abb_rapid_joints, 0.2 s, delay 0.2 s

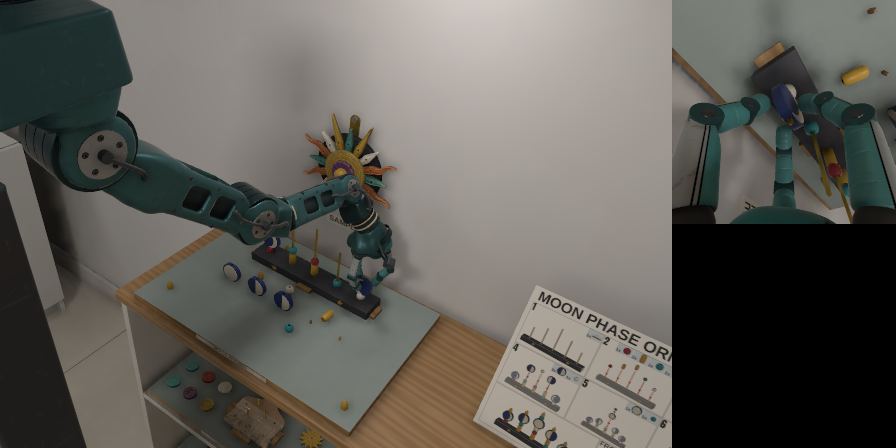R joints 12 42 42 -36 -63 -116, 610 -172 98, 0 0 -100, -41 91 0, 32, tips 0 -24 153, 21 12 152, -21 12 153. Torso joints 803. Base. Camera -302 -551 952, 72 37 -58, 50 -86 8
MoveAbsJ [12.1,42.5,41.7,-35.7,-63.1,-115.6], vmax, fine, tool0;
g_MoveTo 32.4;
Set_thumb [0.0,-24.4,152.7];
Set_index [21.2,12.2,152.4];
Set_middle [-21.3,12.3,152.8];
Set_torso [803.2];
Set_base [0.0,0.0,0.0];

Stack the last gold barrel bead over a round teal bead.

MoveAbsJ [11.3,39.3,53.4,-37.0,-72.8,-111.2], vmax, fine, tool0;
g_MoveTo 36.4;
Set_thumb [0.0,-26.5,152.7];
Set_index [23.2,13.2,152.4];
Set_middle [-23.4,13.3,152.8];
